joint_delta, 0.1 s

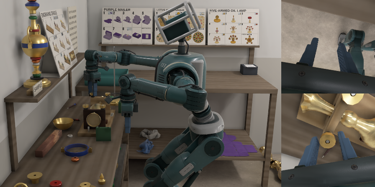R joints 93 19 -81 81 -88 100 -156, 504 -63 895, 0 0 -100, -62 79 0, 39. L joints 87 100 -79 131 -84 96 -149, 279 402 861, 0 0 -100, 0 -100 0, 40. Torso joints 254. Base. Camera 180 1933 1420, 3 -97 -25, -100 -3 1

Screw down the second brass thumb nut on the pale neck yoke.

R499500501501499501401500 B500500500
